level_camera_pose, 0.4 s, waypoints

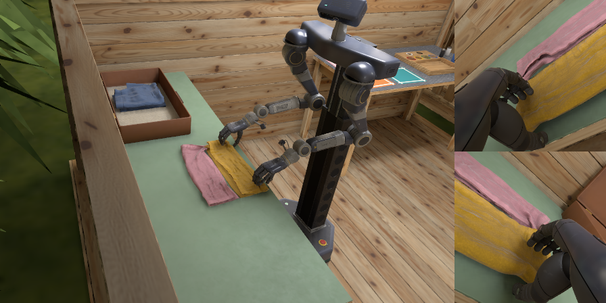R 105 1134 1682, -31 94 -14, -85 -34 -40, 62, tips 15 8 124, 21 85 125, 4 85 125, -13 86 122, -27 87 109. L 256 1133 1393, -31 94 -15, 85 35 40, 62, tips 15 -8 124, 21 -85 125, 4 -85 125, -13 -86 122, -28 -88 109. Base. Camera 1165, 5 58 82, 100 -9 0
R526784670469594486415466460062t500500500i500500500m500500500r500500500l500500500 L564783598469594485585535540062t500500500i500500500m500500500r500500500l500500500 B500500500

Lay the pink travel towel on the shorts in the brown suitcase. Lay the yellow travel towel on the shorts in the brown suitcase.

R528772671480597489417477450062t500499500i500501500 L566772599479597492593523530063t500501500m500499500
